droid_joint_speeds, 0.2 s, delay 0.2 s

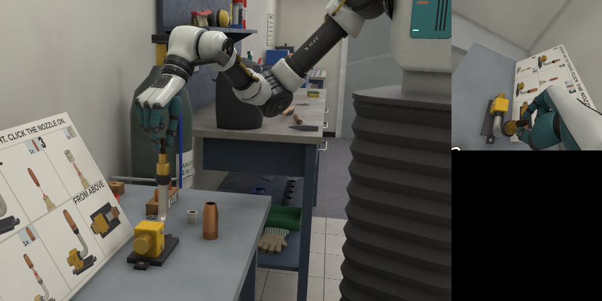R joints 13 38 110 38 -81 7, 487 -379 1037, 0 0 -100, 100 10 0, 8, tips 15 31 125, 15 63 126, 7 43 69, -10 40 61, -22 40 55. Torso joints 462. Base. Camera 1182 363 1256, -75 -62 -23, -64 77 2

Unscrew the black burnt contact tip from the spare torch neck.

[0.38, -0.83, -0.43, -1.77, -0.56, 1.13, 0.92, 0.000, 0.000, 0.000, 0.000, 0.000, 0.000, 0.001, -0.001, 0.005, 0.000, 0.000, 0.006, -0.001, -0.001, 0.006, 0.000, 0.000, 0.000, 0.00]
